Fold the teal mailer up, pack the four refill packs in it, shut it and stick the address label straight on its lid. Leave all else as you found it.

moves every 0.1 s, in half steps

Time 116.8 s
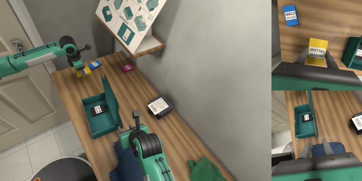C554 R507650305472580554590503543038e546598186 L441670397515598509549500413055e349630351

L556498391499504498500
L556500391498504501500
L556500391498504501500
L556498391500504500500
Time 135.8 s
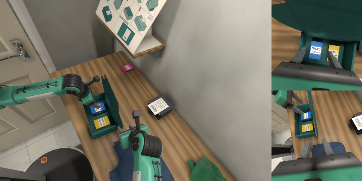C554 R508650305472580554590503543038e512601183 L467673349535592517543500410072e358647331

L471492541500500500503
L446486583500500500504
L439488606
L442492611500498500500
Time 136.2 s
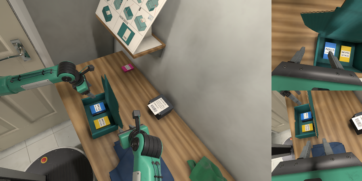C554 R507650305472580554590503543038e512601183 L457671368535592516543500410076e349642339

L443496613500496500500
L448496611502494501500
L456496613502494501500
L474496611501494498500
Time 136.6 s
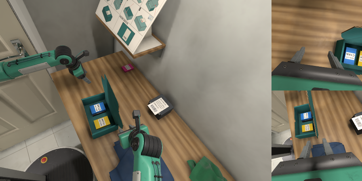C554 R507650305472580554590503543038e512601183 L446671393534592518547500412076e341635350

L525498599501494498500
L573500583
L597512572502496501500e610522554
L598526567502494501500
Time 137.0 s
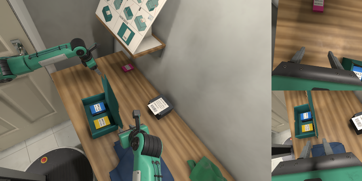C554 R508650305472580553590503543038e512601183 L463673412534592519550499413076e357637362

L593540563503494500500
L589548562501496498500
L589550562500496500500
L590546564501496498500
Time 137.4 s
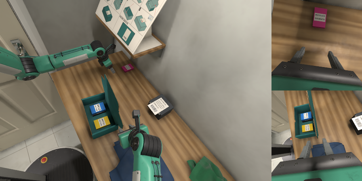C554 R507650305473580553590503543038e512601183 L483684426533592520553499415076e380638370

L595530565501496498500
L599514566502496501500
L601504567503496500500
L592502562501496498500
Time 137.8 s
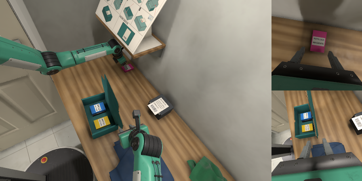C554 R508650305473580553590503543038e512601183 L505688442533592521555500417076e406632377

L556500536
L519498509
hold
hold
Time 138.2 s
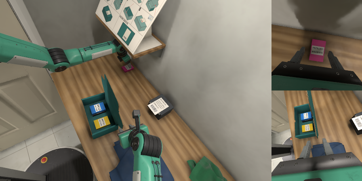C554 R507650305473580554590503543038e512601183 L510688445533592521556500417076e416627379

hold
L501498496
hold
L502496494
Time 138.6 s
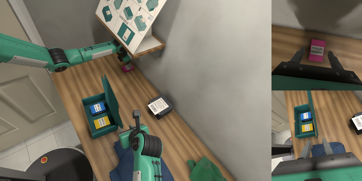C554 R508650305472580553590503543038e512601183 L510688445533592522556500417076e416627378

hold
hold
hold
L498518496
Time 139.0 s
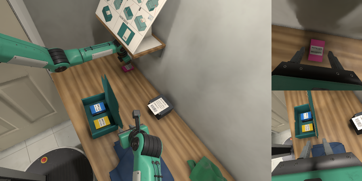C554 R507650305472580553590503543038e512601183 L511689445533592522556500417076e417628378

L500540494502498501500
L501548496
L500542497
L497524497
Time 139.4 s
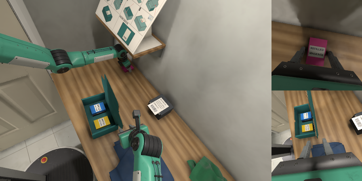C554 R508650305472580553590503543038e512601183 L511699444532592522556500417076e420627377

hold
hold
L497500497500500500496
hold
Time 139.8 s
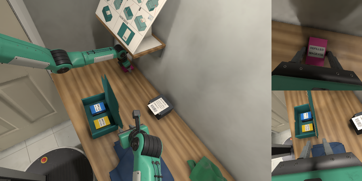C554 R508650305472580554590503543038e512601183 L511699444532592522556500417072e420627377

L497498500500500500496
hold
L497498500502500501496
hold
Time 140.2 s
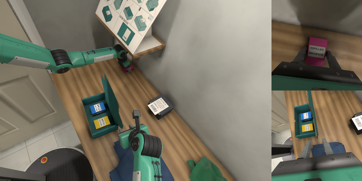C554 R507650305472580554590503543038e512601183 L511699444532592522556500417065e420627377

L498498499502500501496
hold
L498498499501500498496
hold
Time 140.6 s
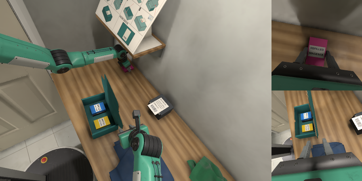C554 R507650305472580554590503543038e512601183 L511699444533592522556500417058e420627377

L498498499500500500496
hold
L497498497502498501496
hold
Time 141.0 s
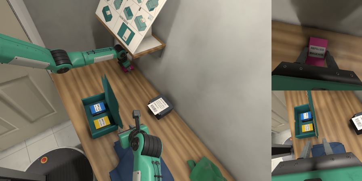C554 R508650305472580554590503543038e512601183 L511699444532592523557501418055e420627377

L498498499500500500496
hold
hold
L481458486
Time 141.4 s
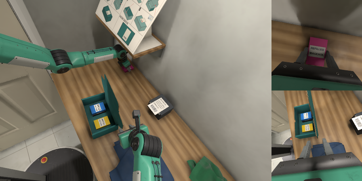C554 R508650305472580553590503543038e512601183 L511698444532592522557500418055e420627377

L460422470
L430432449501502498500
L405464432500504500500
L396478424500504500500
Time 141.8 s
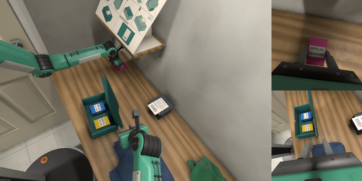C554 R507650305472580554590503543038e512601183 L493687432532592522555501417055e398635374

L399474424498504499500e386526466
L402460427498504499500
L405446430500504500500
L405440430499504502500
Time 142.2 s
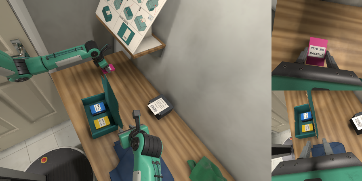C554 R508650305472580554590503543038e512601183 L472678417533592521553500415055e372639367

L403444431499504502500
L401460428500506500500
L400478423
L421490412500504500500
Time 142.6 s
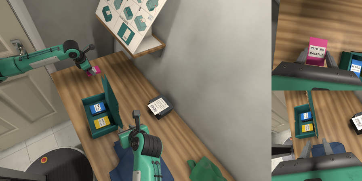C554 R507650305472580553590503543038e512601183 L450671401534592520550500414055e349636358

L454496398500506500500
L501500389
L538500384500504500500e528532453
L555498383499504502500e548538454
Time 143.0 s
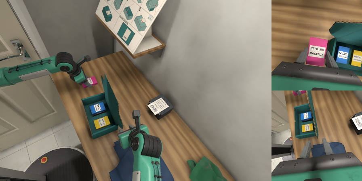C554 R508650305472580554590503543038e512601183 L453671377534592519547501412055e344638346

L555498383499504502500
L555498383498504499500
L553500382498504499500
L554506385500504500500
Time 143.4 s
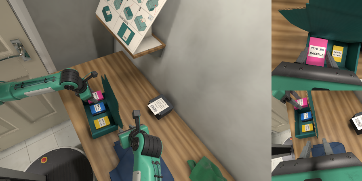C554 R507650305472580554590503543038e512601183 L465671351534592518545501411055e355646335

L555514386500504500500
L552528389
L547534398
L527522436
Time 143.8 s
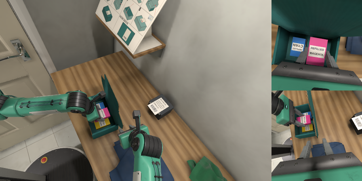C554 R508650305472580554590503543038e512601183 L477677328534592518544501410055e366650322

hold
hold
hold
hold
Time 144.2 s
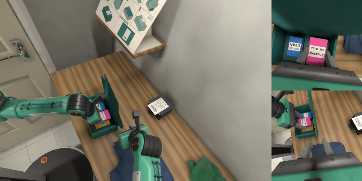C554 R507650305472580554590503543038e512601183 L477677328535592517544500410055e367650320

hold
L497498500
L495500503
hold
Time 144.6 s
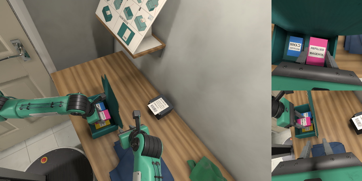C554 R508650305472580554590503543038e512601183 L476677328535592517544501410055e367650321

hold
hold
L498502499
L497522497
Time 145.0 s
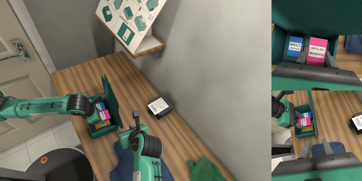C554 R508650305472580554590503543038e512601183 L477678328535592517544500410055e366650321

L494544498
L496554499
L497554500
L497542500
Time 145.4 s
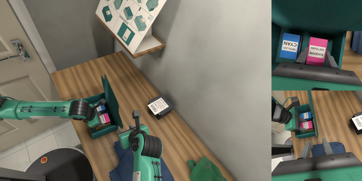C554 R508650305472580554590503543038e512601183 L476690328535592517544501410055e364650320

L497530500500502500517
L498514499
hold
hold
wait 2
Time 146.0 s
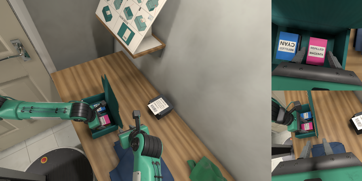C554 R508650305472580554590503543038e512601183 L476693328535592517543501410072e363649320

L499466502
L500434500
L498422499
L498426499
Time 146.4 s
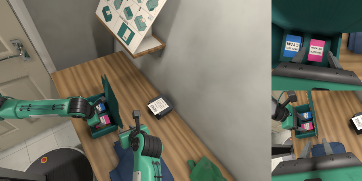C554 R508650305472580554590503543038e512601183 L476682328535592517543500410072e365650320

L500440500
L500458500
L497478500500498500500
hold
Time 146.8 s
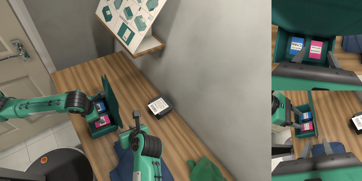C554 R508650305472580554590503543038e512601183 L476672328535592517543500410072e368650320

hold
hold
L500498500
R500498500 L503498500501502498500 B499499502
R503498500500502500500 L504500501 B499497504
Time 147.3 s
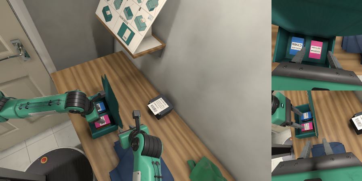C554 R508650305472580553590503543038e512601183 L476672328535592517543501410072e368650320

R504498498 L504500501500502500500 B498496506
R507498495500504500500 L508498500500504500500 B497495508
R508498494500506500500 L513498501500504500500 B496494510
R510498495500506500500 L514498502500504500500 B496492512
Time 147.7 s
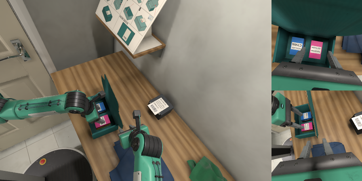C554 R508650305473580554591503542038e513601183 L476672328535592517543501410072e368651318

R513498495500506500500 L517498502500506500500 B495491514
R513498495501506499500 L520498502500508500500 B495490516
R514498494501506499500 L520498503500508500500 B495489517
R516498496500506500500 L521498501500506500500 B494488518
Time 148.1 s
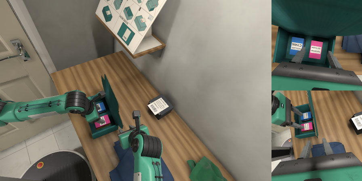C554 R508650305473580554591502542038e515600183 L476672328535592517543501410072e368651314

R517498495500508500500 L524498502499506499500 B493488519
R517498492500508500500 L524500502499508499500 B493487521
R517498492500508500500 L525498504500510500500 B493486522
R519500494500510500500 L527498503500510500500 B493486522
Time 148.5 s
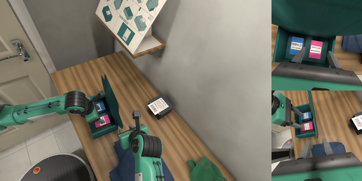C554 R507650305472580554590503543038e518600182 L476672328535592517543500410072e369652309

R522500495500510500500 L530498504500508500500 B492486522
R520498493500510500500 L527498504500508500500 B492486522
R519496492500510500500 L525498503500510500500 B493485522
R519498492499508498500 L525498503500510500500 B493485523
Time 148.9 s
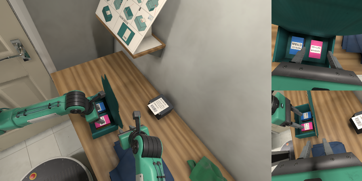C554 R508650305473580554591503542038e522600182 L476672327535592517543500410072e369652304

R521500494499508498500 L530500503500508500500 B493486522
R521498495500508500500 L527500503500508500500 B493487521
R518498495500508500500 L525498504502508499500 B493487521
R516498494500508500500 L522498504499508498500 B493487520
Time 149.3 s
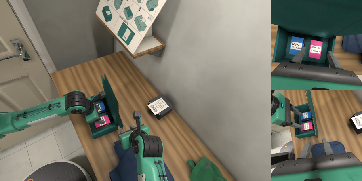C554 R508650305472580553591503542038e526599182 L476672327535592517543501410072e370652299

R513498494502508499500 L521498503499508498500 B493488519
R515498493502508499500 L520498502500506500500 B494489517
R513498494500506500500 L518498503500506500500 B495490516
R512500497500506500500 L518498503500506500500 B495491514
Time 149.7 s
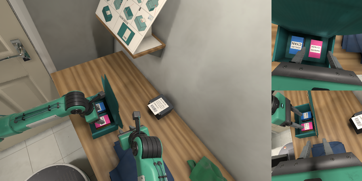C554 R507650304473580554591503542038e529599182 L476672327535592517543500410072e371651295

R511500498500506500500 L515500503500506500500 B496492513
R507498496 L510498501 B497493511
R505498497500502500500 L507498501500504500500 B497494509
R504498498500504500500 L507498501 B497496507
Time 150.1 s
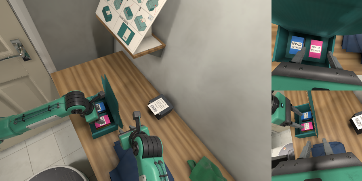C554 R508650305472580554590503543038e530599182 L476672327535592517543500410072e371651293

R502498499 L504498500 B498497505
R499498498
hold
hold
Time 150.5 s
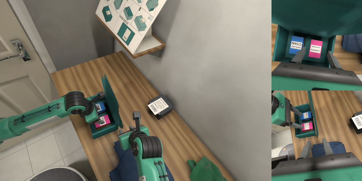C554 R508650304472580554591503542038e531599182 L476672327535592517543500410072e372651292

hold
hold
R495500507 L481498532499516503494
R492502515501498497500 L462496567497532506487
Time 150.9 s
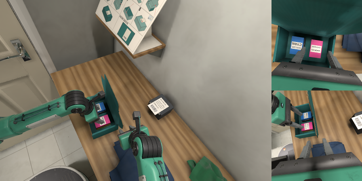C554 R507650305472579554591503542038e531599183 L475672329535593515539501408067e370650295

L453490587496538509500
L452484590497542508492
R497498499 L451478588497542506500
L449478585495540507493
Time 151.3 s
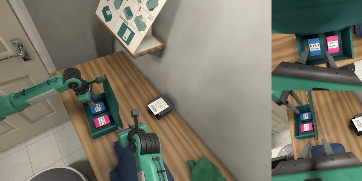C554 R507651307473580554590502543038e530599184 L465669349532595502508500400051e363644315

L450478587496542509500
L453478587497542508494
R499498498 L456476586497544506500e497456572
L462474578497548506500e505454565
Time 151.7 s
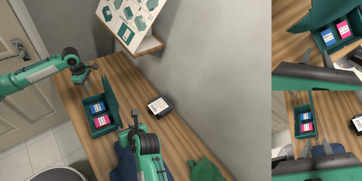C554 R507651307473580554590502543038e530600184 L455665369526596490476496403038e360635332

L480468562496552502500
L497462547496554497500
L510460533497554495500
L519458524497556495500
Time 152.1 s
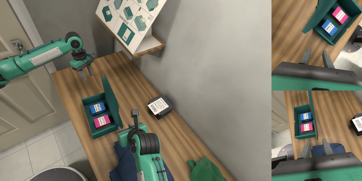C554 R507651307473580554590502543038e530599184 L453658380520595478439495421038e364625344

L532454519499556494500
L549452515499552494500
L569452503501542497500e578446538
L578454494504532500500e580448528
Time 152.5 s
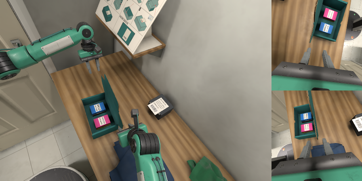C554 R506651307473580554590502543038e530599184 L464648384514595471413497450038e377614353

L551470494e556468512
L516488496502504499500
hold
hold
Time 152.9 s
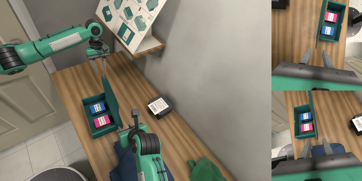C554 R507651307473580554590502543038e530599184 L471644383512595472410498457038e383611355

hold
L501498497
R501500497 L502498495
L502498495
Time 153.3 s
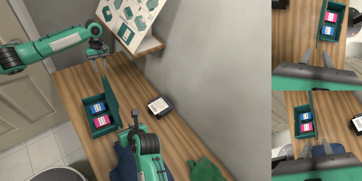C554 R507651307473580554590502543038e530599184 L471644383512595472410498457038e383611354

hold
R499498498
hold
hold
R491520514500500500495 L504522491498502501495
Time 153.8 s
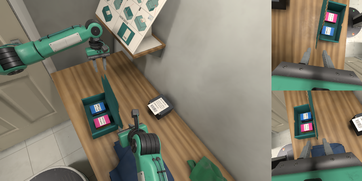C554 R507651307473580554590502543038e530599184 L471645383512595471410498457038e383611354

R484542526498500501484 L510548484498502501484
R481550532 L508562480
R484544531500500500478 L504556482500500500478
R488526515 L503532487
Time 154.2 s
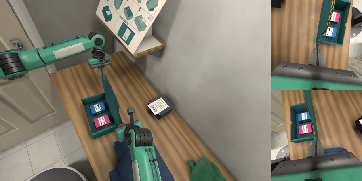C554 R504661314472580553590503543003e527605192 L473656380511595471410497457003e384614351

L501508493
hold
R495508503500504500500 L501508493500496500500
R487506500500522500500 L494508489500476500500
